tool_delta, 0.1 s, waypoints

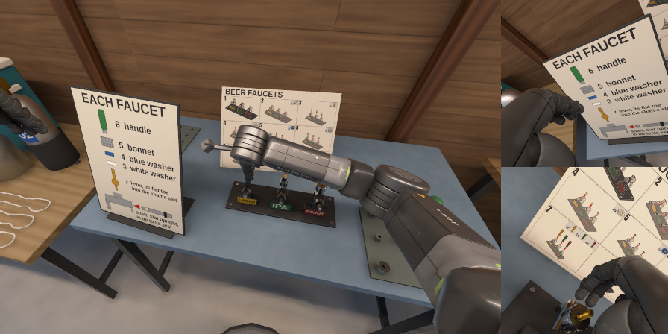R -4 488 455, 0 100 0, 12 0 99, 36, tips 15 21 124, 24 72 125, 6 72 125, -10 40 66, -22 39 59. L -323 196 220, 0 100 0, 16 0 -99, 96, tips 15 12 123, 21 -106 124, 4 -106 125, -13 -107 122, -28 -104 102. Base. Head -9 45. Camera 619, 0 71 70, 100 0 0

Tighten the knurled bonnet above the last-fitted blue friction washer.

R490501464500500500500t500500500i500500500m500500501r500500500l500500500 L500500500500500500500 B500500500 E497500
